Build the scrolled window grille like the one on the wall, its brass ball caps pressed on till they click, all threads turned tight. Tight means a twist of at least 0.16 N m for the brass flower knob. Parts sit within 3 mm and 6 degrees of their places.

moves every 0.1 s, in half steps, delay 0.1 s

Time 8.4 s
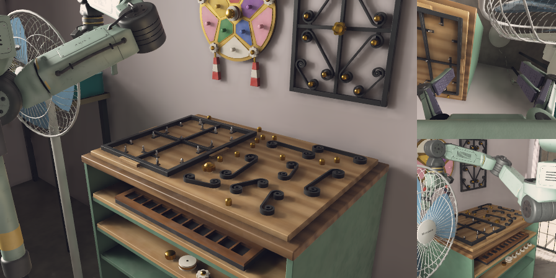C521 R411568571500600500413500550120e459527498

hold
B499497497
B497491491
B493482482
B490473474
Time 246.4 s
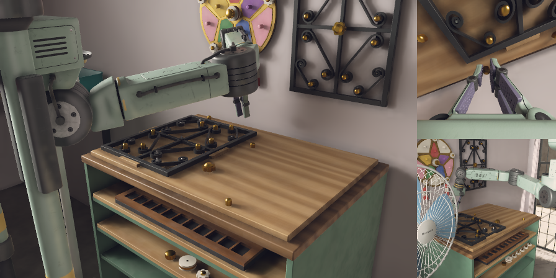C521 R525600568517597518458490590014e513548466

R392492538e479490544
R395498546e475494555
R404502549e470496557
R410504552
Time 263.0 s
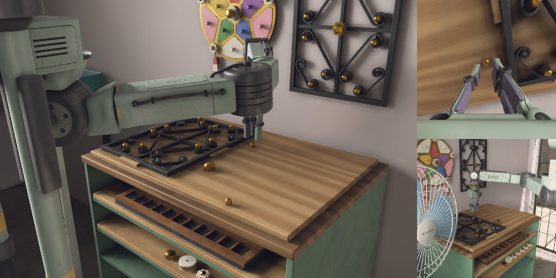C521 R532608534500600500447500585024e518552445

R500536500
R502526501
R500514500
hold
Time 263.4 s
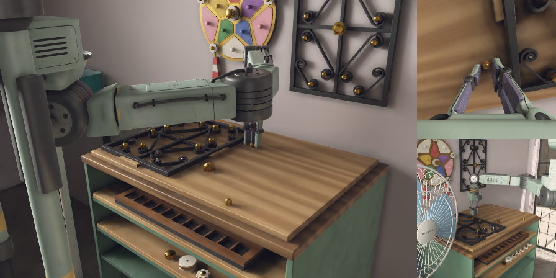C521 R532614534500600500447500585024e518556445

hold
hold
R500500500500500500485
hold
hold
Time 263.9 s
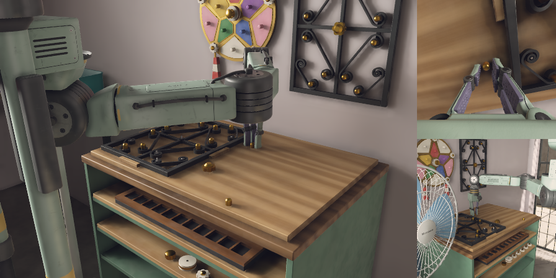C521 R532615534500600500447500585021e518556445

hold
hold
hold
hold
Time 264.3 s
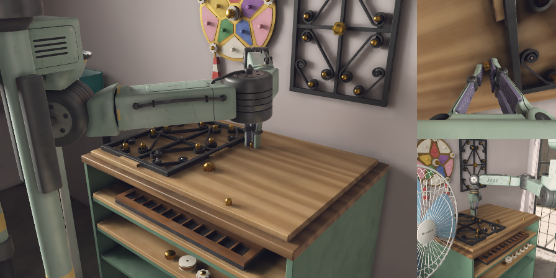C521 R532615534500600500447500585014e518556445

hold
R500500500500500500492
hold
hold
hold
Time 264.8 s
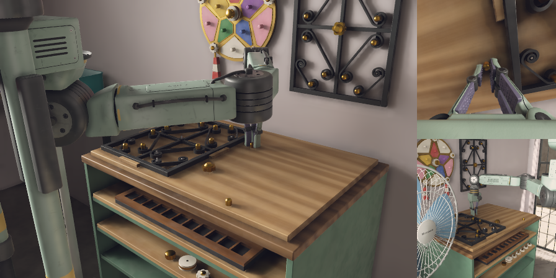C521 R532615534500600500447500585014e518556445

hold
R501486498e500486500
R498470499
R488450498
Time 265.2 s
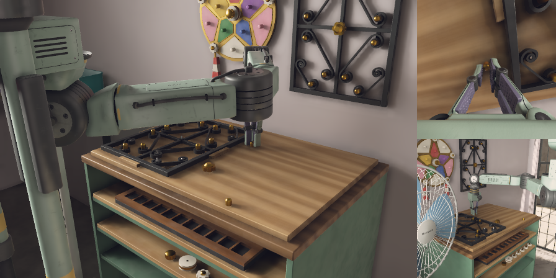C521 R532613534500600500447500585014e518555445

R472438494
R441442486e498464482
R410454479
R386474474
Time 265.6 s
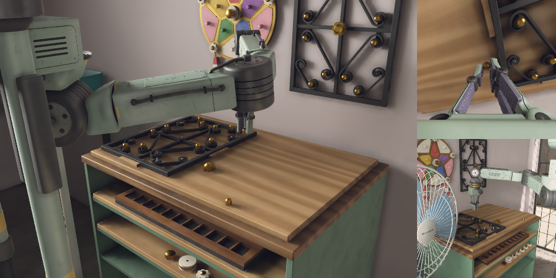C521 R523602532501600500447500585014e518549443

R376488472
R376498472e499492491
R372500471e498490499
R372500471e499490508
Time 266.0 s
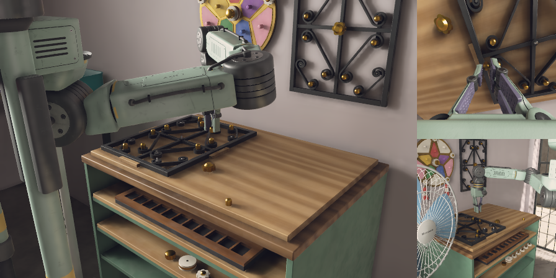C521 R498599527501600500447500585014e518546439

R374502472e498492516
R378504473e497490525
R391506476e497492531
R413516482e497500531
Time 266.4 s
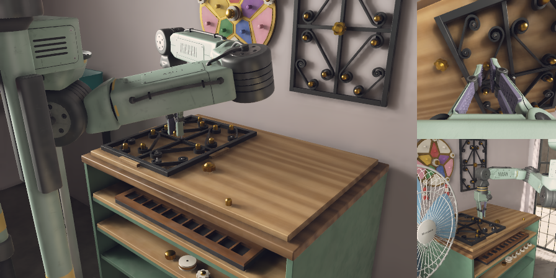C521 R473599521501600500447500585014e517544442

R435530486e498508527
R466534494
R486532497
R498524499
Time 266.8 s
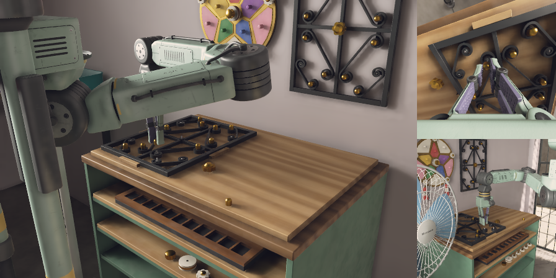C521 R461605518501600500447500585014e517544447

R500514500
R502506501
R500502500
hold
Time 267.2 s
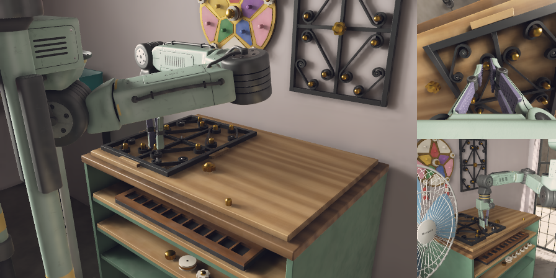C521 R461608518500600500447500585014e517546447

hold
R500502500
R500508500
R500510500
R500512500
R499510502
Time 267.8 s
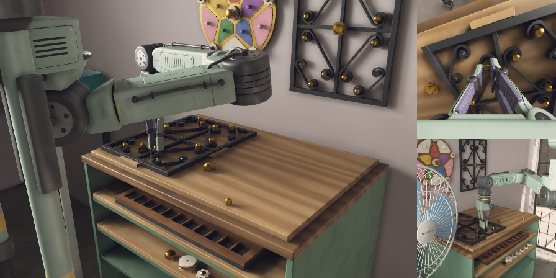C521 R461609518500600500447500585014e517547447

R500510500
R500506500
hold
R500502500
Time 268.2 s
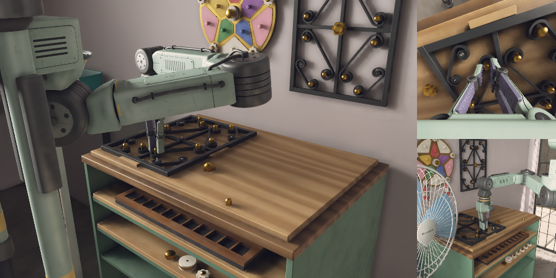C521 R461611518500600500447500585014e517548447

hold
hold
R500502500500500500510
hold
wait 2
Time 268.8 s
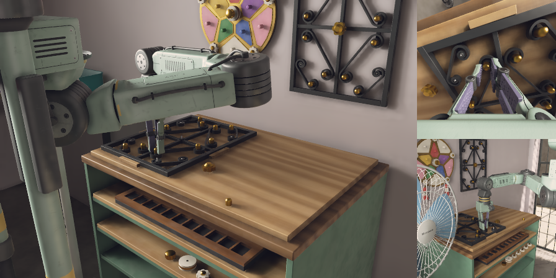C521 R461611518500600500447500585021e517548447

R500494500
R500482500
R499476502
R496478505
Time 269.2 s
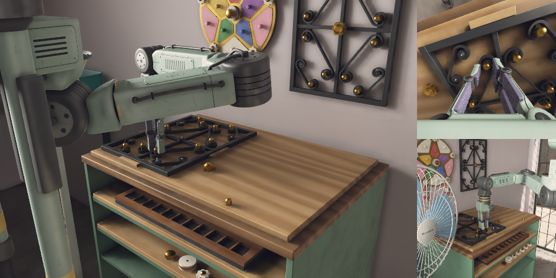C521 R461610518500600500447500585024e517547447

R490486509
R484494513
R484504513
R488512508
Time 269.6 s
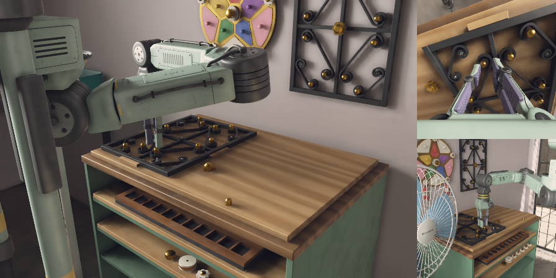C521 R459606520500600500447500585024e516546450

R494518504
R497522501e500504504
R499526502
hold
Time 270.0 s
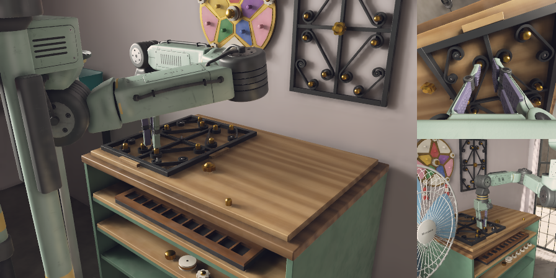C521 R458608521501600500447501585024e516546453

hold
R497510501
R501494498
R509472486
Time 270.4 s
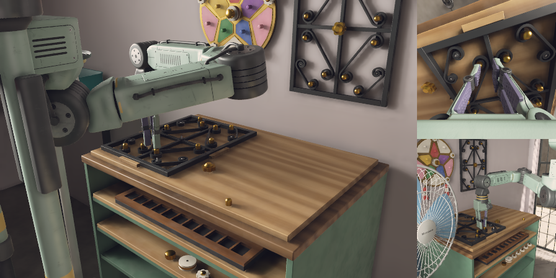C521 R458608521501600499447502585024e516545453

R523452468
R542456439
R561478418e507500379
R571492403e500510357
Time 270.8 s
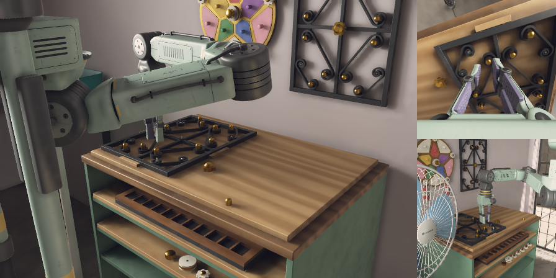C521 R463600515501600500447500585024e517544443

R576498394e488518346
R574500395e475526352
R577502392e460530350
R576500394e448530359
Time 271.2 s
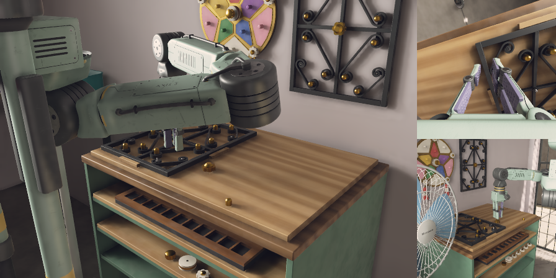C521 R478599494500600501447499585024e515548411

R579500393e436520365
R578500395e421490374
R576502396e418488390
R571502403e424508412
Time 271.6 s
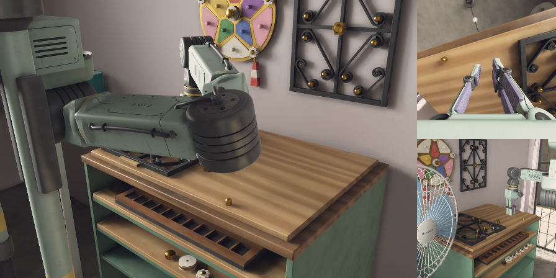C521 R494599471500600501447499585024e501551382

R565508411e435522433
R551520432
R535532453
R517536477
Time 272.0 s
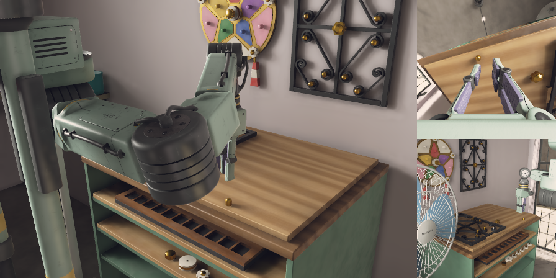C521 R507601453500600501447499585024e487555366

R507532492
R500520500
R499512502
hold
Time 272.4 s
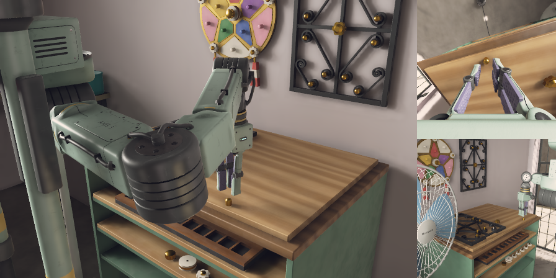C521 R509608450500600500447500585024e484559364

hold
R500500500
hold
R500502500
R500516500
R501530498
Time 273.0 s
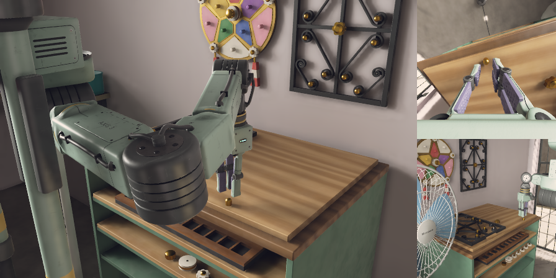C521 R509608450500600500447500585024e484559364

R501532498
R500524500
R500514500
hold
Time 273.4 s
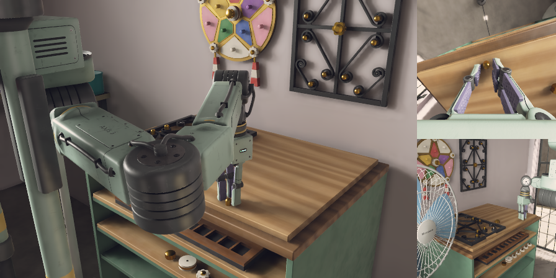C521 R510614450500600500447500585024e484563364

hold
hold
R500500500500500500485
hold
hold
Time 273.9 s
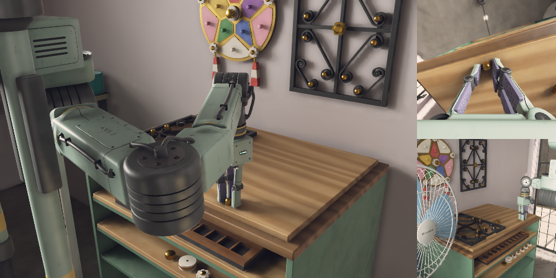C521 R510615450500600500447500585023e484563364

hold
hold
hold
hold
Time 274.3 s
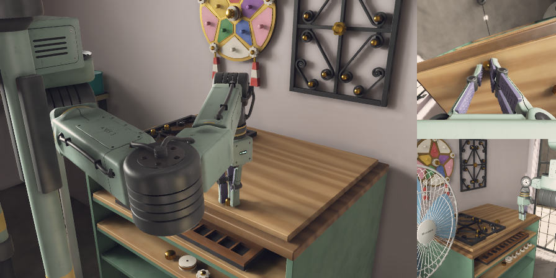C521 R510615450500600500447500585014e484563364

R500500500500500500492
hold
hold
hold
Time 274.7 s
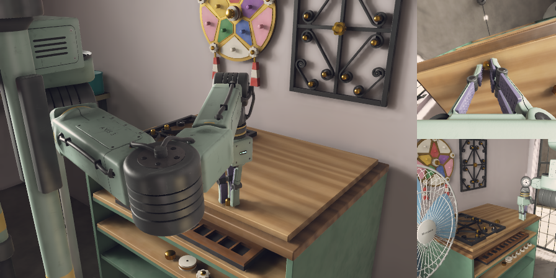C521 R510615450500600500447500585014e484563364

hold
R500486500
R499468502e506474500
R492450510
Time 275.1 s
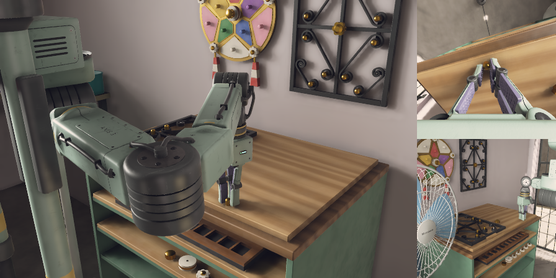C521 R510614450500600500447500585013e484563364

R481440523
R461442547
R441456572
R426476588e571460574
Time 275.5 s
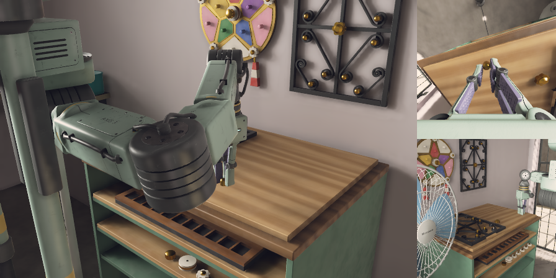C521 R505602455500600500447500585015e488555367

R419490596e575462590
R418498599e576466605
R416500599e571470619
R418500598e561468628
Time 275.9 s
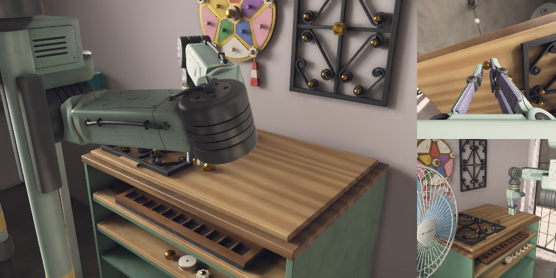C521 R489599474501600499447501585014e503547386

R418502599e553468642
R422504593e540472639
R429506587e525478631
R442516570
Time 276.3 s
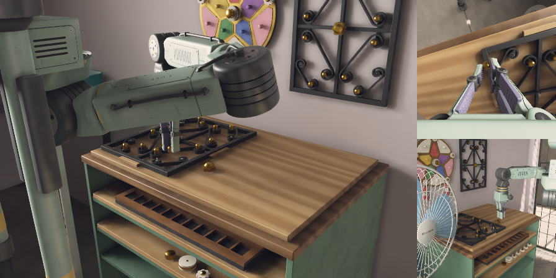C521 R473599494501600499447501585013e514540415

R460528549
R479534528
R494532511
R499524502
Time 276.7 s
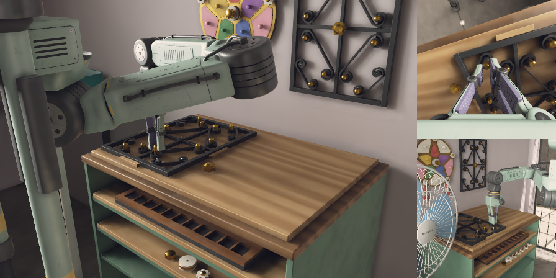C521 R463604505500600500447501585013e516539432

R501514498
R501508498
hold
hold
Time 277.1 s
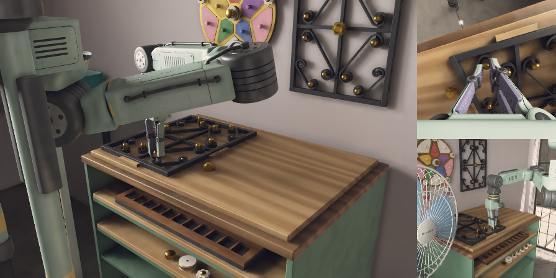C521 R463608505500600500447500585013e517541433

hold
R502502501
R501506503
R501510503
R502512501
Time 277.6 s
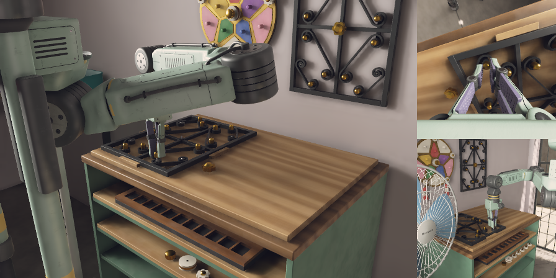C521 R463609505500600500447500585013e517542433

R502510501
R500510500
hold
R500504500
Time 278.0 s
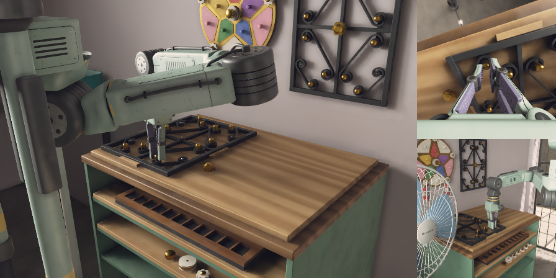C521 R464611505500600500447500585013e517543433

hold
hold
R500502500500500500510
hold
hold
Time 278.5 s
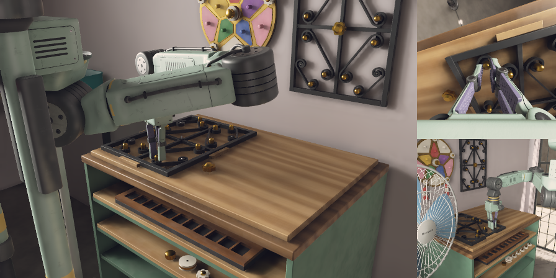C521 R464611505500600500447500585017e517543433

hold
R500492500
R500482500
R499476502
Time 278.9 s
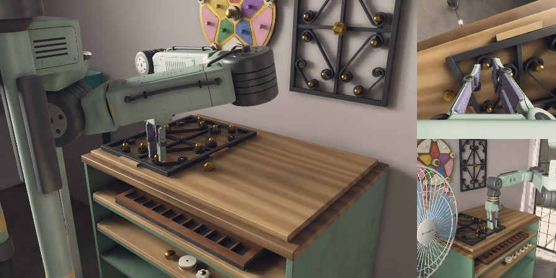C521 R463610505500600500447500585023e517543433

R497478503
R489486507
R482494513e498488527
R482504514e498490529
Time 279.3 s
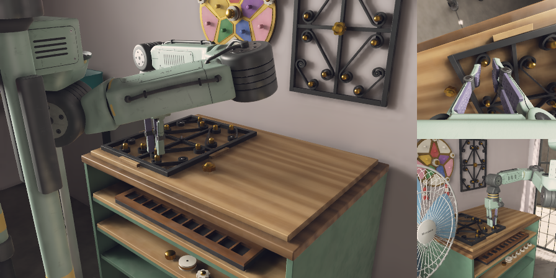C521 R462606506500600500447500585024e517541434

R488512510
R494518504
R497520501
R499524502
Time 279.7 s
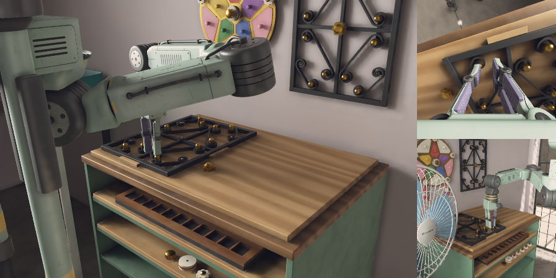C521 R460607508501600500447500585024e517540438

hold
hold
R499508502501500503521
R502494501501496503500
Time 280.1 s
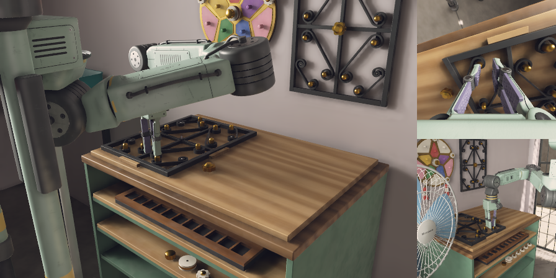C521 R460608508501600499447502585024e517540440

R510476497503482503500
R518462492504466501500
R532466489502448501500
R544478486500434500500
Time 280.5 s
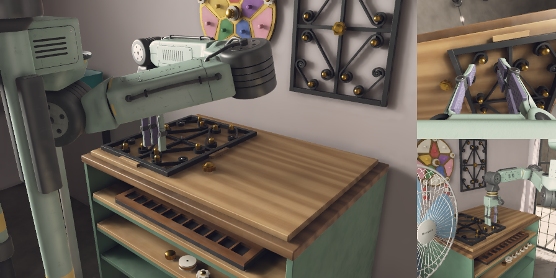C521 R462602507500600500433500575045e517540436

R546490485500426500500e504524456
R544496485500422500500e502524460
R544498485498420499500e501524462
R544500486498420499500
